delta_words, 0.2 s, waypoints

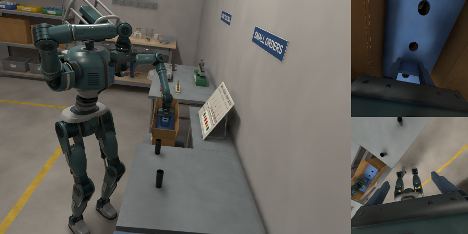R -196 384 1122, 0 100 0, -59 0 -81, 110. L 26 895 1665, 0 100 -1, 100 0 0, 43. Base. Camera 1685, 5 44 90, 99 -12 0

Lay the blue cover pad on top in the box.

R right 0 L right 1 down 48 near 1 tipaway 0 close 10 B500500500
